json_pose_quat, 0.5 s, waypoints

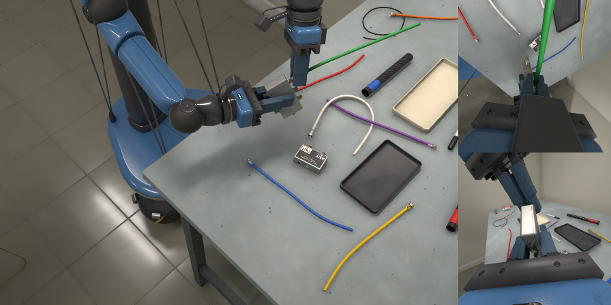R 557 -124 174, 56 83 -8, 83 -55 5, 24. L 571 -102 218, 21 -27 -94, 69 -64 34, 10. Base. Camera 876 -720 932, -35 44 -83, 79 61 -1
{"right": {"position": [0.557, -0.124, 0.174], "rotation": [0.305, -0.639, -0.361, -0.607], "gripper": 0.024}, "left": {"position": [0.571, -0.102, 0.218], "rotation": [0.171, 0.904, 0.390, 0.045], "gripper": 0.010}, "base": [0.000, 0.000, 0.000]}

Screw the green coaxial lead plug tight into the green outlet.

{"right": {"position": [0.557, -0.124, 0.175], "rotation": [0.306, -0.638, -0.357, -0.610], "gripper": 0.001}, "left": {"position": [0.573, -0.104, 0.218], "rotation": [0.473, 0.842, 0.143, 0.215], "gripper": 0.000}}
